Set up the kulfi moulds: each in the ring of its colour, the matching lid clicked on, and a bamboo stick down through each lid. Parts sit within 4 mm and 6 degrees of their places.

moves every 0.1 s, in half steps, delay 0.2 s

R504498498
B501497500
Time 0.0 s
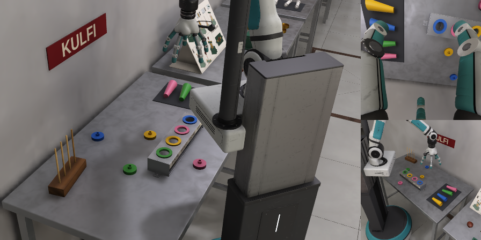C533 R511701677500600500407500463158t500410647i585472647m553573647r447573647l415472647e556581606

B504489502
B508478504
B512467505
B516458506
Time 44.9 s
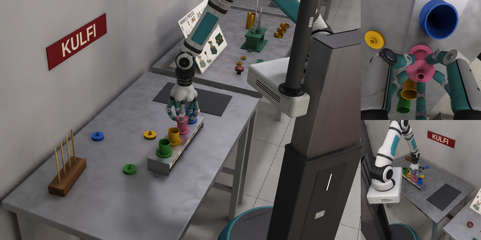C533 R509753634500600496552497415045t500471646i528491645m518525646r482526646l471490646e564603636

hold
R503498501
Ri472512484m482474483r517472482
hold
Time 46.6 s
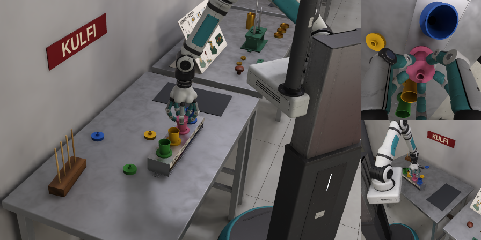C533 R509752634500600500552500415045t500471645i527490645m518524645r482526645l471490645e564603634

R502496499i465512477m478470477r521469477l535512478
hold
R503500501
R503506501499500503500
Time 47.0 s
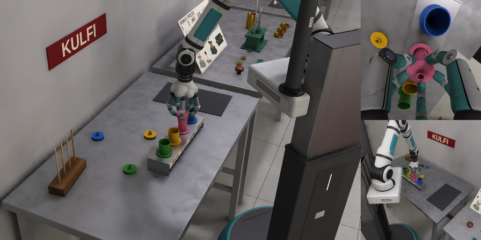C533 R509747634500600500552500415045t500471645i527490645m518524645r482526645l471490645e567600634

R502514499498500505500
R502526499t500526486i466512478m479470478r521469478
R504532498t500520490i473510485m483476485r517476485l527510485
R502524499t500507497i490504496m494491496r506491496l510504496
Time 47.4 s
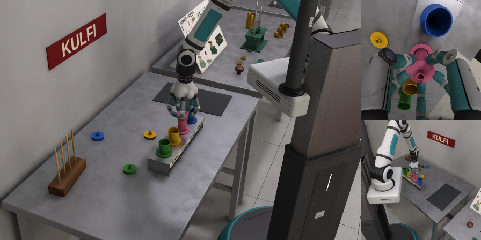C533 R509749634498600499552500415045t500471645i527491645m518525645r482526645l471490645e566601635

R502514499t500499500i499500500m499500500r500500501l500500501
Ri500500499m500500499r499500500l500499500
Ri500500499m500500499r500500499l500500499
Rt500500499i500500499m500500499r500500499l500500499
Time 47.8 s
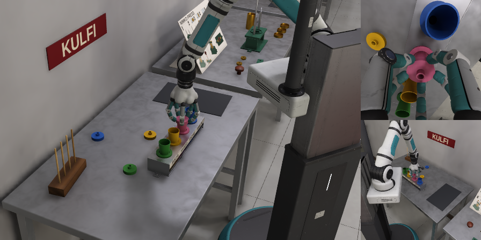C533 R509754634498600499552500415048t500469646i529490646m519526646r481527646l469490646e563603635

Rt500498500i502499500m501502500r499502500l498499500
Rt500497500i502499500r499502500l497499500
R503480501
R501452502t500498500i503499500m501501500l499500500
R479438507500498500500t500498501i503499501m501502501l499500501
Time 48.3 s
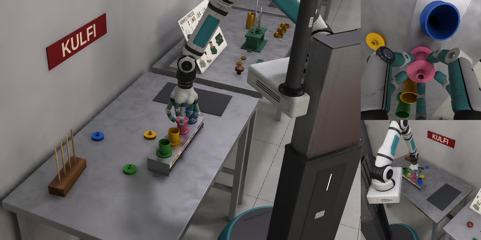C533 R509754634498600499552500415053t500467645i531489646m520528646r480529646l467489646e563603635

R451444513502496499500t500498501m501502501r499501501
R426476520502494499500t500498501i502500501
R414512523501494497500m501501500l499500500
R416542522499494498500
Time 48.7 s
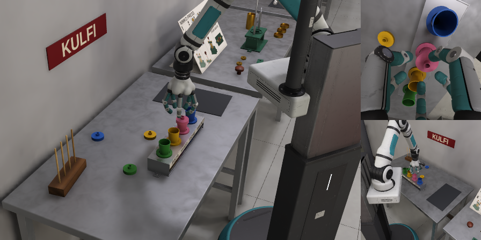C533 R504743635498600499553501415057t500464646i534488646m521529646r479530646l465488646e568599635

R422558521500494500500
R435570520500494500500
R444578516501494502500
R461578511501496502500
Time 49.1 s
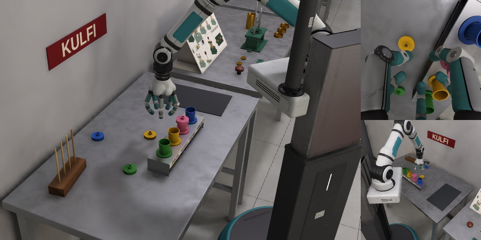C533 R486750640500600499557500418059t500463647i535489647m522530646r478531647l465488646e556612637

R480570504503496501500
R494546501
hold
R502500499
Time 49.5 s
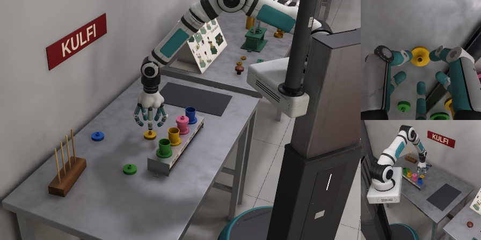C533 R477767643500600500560500420059t500463647i535489647m522530646r478531647l464488646e547629639

hold
hold
hold
hold
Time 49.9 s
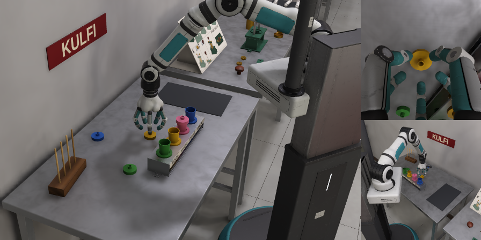C533 R476770643500600501560501420059t500463647i535489647m522530646r478531647l464488646e546631639

R504496498
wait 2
R502524499
R501548497497498499500t500502500i498501500m499499500r501498500l501501500
R504552498t500505500i495502500m498496500r503495500l504502500
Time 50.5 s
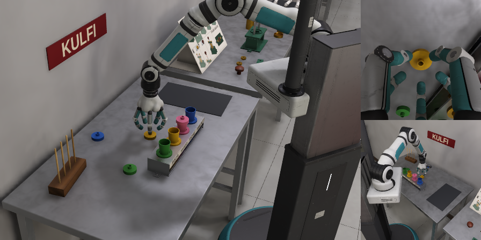C533 R476770642499600501560501420059t500463647i535489647m522530646r478531647l464488646e545632639

R502536499500500500500t500505500
R504518500t500505500i495501500m498496500r503495500l505501500
Rt500501500i496501500m497497500r500499500l505501500
Rt500505498i492502497m496495498r505493497l506502498
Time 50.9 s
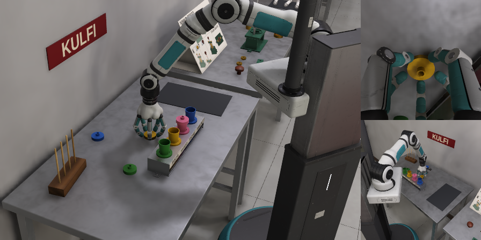C533 R476779642501600500561499421051t500467647i532490647m520528646r481527647l467490646e543639639

R502500499t500516493i478507489m487483490r514480489l521507490
R502494499t500525487i467510480m481473481r521471479l532510481
R505472496t500523488i469510481m482475483r520473481l529510482
R510446489t500522489i470509483m483477485r519474482l528510484
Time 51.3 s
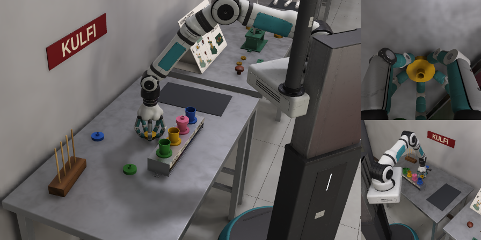C533 R477780642500600500561500421046t500470646i529491646m518525645r481525647l471490646e543639639

R522424475l527510485
R535416461i469509482r519473482l528510484
R544416450
R546420447
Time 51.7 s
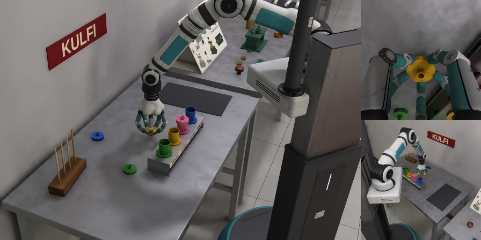C533 R480768639500600500561500421045t500470646i529491646m518524645r482525646l471491645e548626636

R548424446
R549426443
R553430442
R552438440
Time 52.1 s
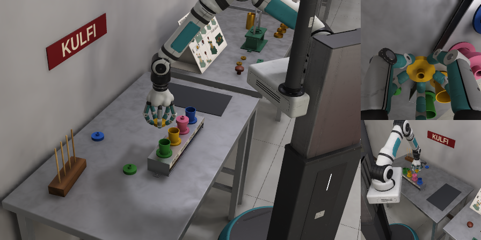C533 R488753629500600500561500421045t500470646i529491646m518524645r482525646l471491645e555613632

R546462447
R539486459
R523500479
R508500492
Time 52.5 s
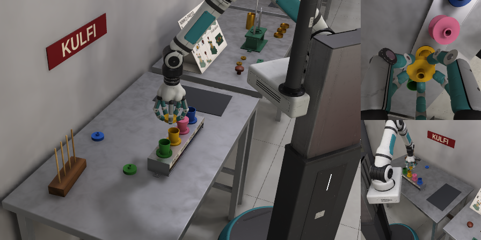C533 R499741616500600500561500421045t500470646i529491646m518524645r482525646l471491645e567601625

hold
R501498502
hold
hold
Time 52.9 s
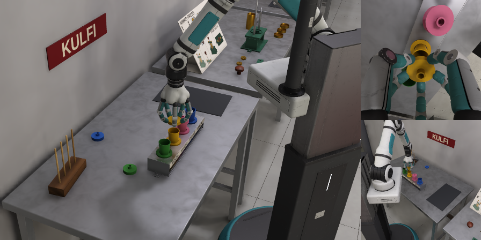C533 R501741614500600500561500421045t500470646i529491646m518524645r482525646l471491645e567601624

Ri469508482l527510484
hold
R501498502
hold
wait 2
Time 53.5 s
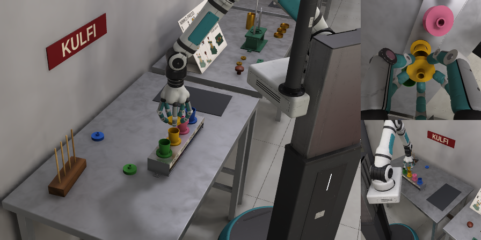C533 R501741614500600500561500421045t500470646i529491646m518524645r482525646l471491645e567601625

R503524503487500501500
R503546507478500501500
R501548508485500500500
R501532502494500501500
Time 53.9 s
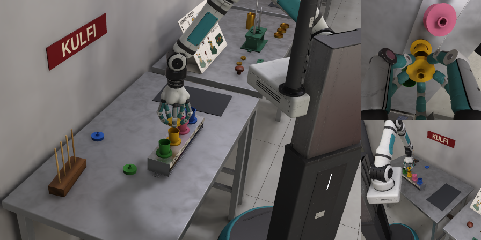C533 R501746614500600492561494421045t500470646i529491646m518524645r482525646l471491645e564603627

R505518496500500500500
R504510494504500500500
R502506495509500500500
R503506497513500501500
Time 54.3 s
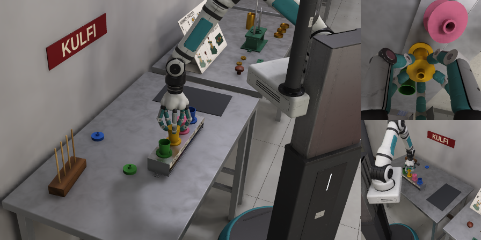C533 R501752614500600491561493421045t500470646i529491646m518524645r482525646l471491645e561607627

R502504499513500501500
R503502501509500500500
R503500501
hold
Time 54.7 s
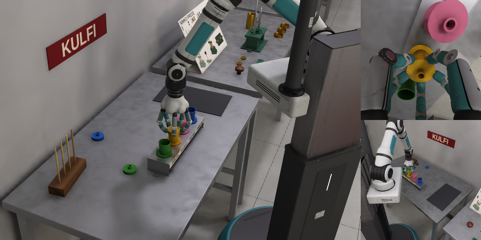C533 R501753614500600499561499421045t500470646i529491646m518524645r482525646l471491645e561607624

R501498502501500502500
hold
R502498499
R502500499
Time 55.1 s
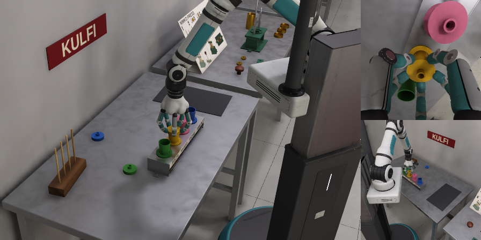C533 R501753614500600500561500421045t500470646i529491646m518524645r482525646l471491645e561607624

R503510501
R503518501
R503522501
R503528501
R504526500t500522488i469510482m481476483r519473481l529509483
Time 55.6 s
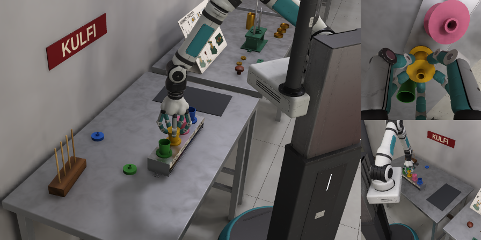C533 R501754614499600500561500421045t500470646i529491646m519524645r482525646l471491645e560608624

R504522500t500523488i468510481m480475482r520472480l530509482
R504506500t500525487i466511479m479473480r521470478l532510481
R505486502t500526485i464511476m477471478r523468476l534511478
R504464500t500527485
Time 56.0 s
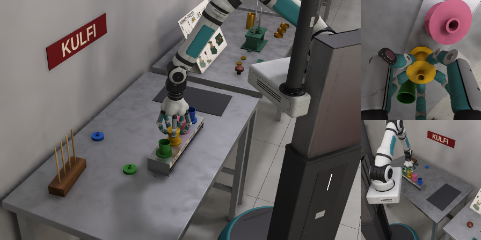C533 R501755614499600500561500421045t500471645i529491645m519524645r482525646l471491645e560609623

R503446501
R504460500
R504484500
R503498501t500526486i465511477m478472479l534511479
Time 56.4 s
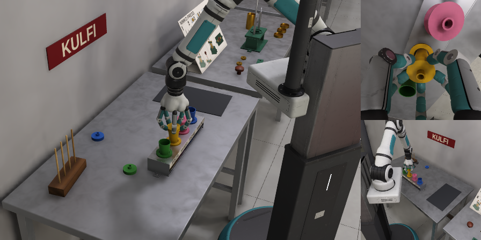C533 R501748614499600500561500421045t500471645i529491645m519524645r482525646l471491645e563605624

hold
Rr522469477l533511479
R503506501
R503516501499500503500
